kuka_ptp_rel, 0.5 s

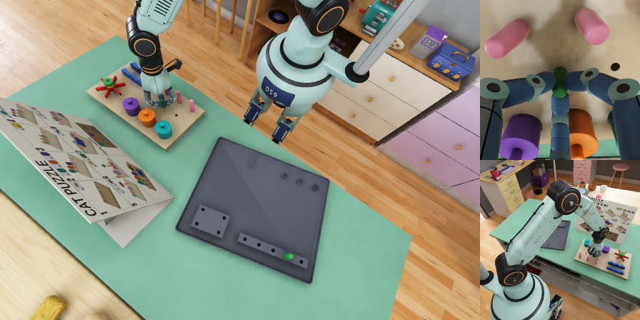R joints 34 39 102 6 33 -90, 394 -289 50, -2 -2 -100, 62 79 -2, 10, tips 0 -14 144, 11 6 144, -10 6 144. Torso joints 274. Base. Camera 697 154 688, -41 -13 -90, -57 81 14

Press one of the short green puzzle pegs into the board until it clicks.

PTP_REL {A1 0.02, A2 -0.10, A3 0.07, A4 0.00, A5 0.03, A6 -0.01}
GRIP(21.8)
SET_thumb({thumb_x 0.0, thumb_y -19.4, thumb_z 8.4})
SET_index({index_x 20.7, index_y 12.0, index_z 10.5})
SET_middle({middle_x -20.3, middle_y 11.5, middle_z 10.5})
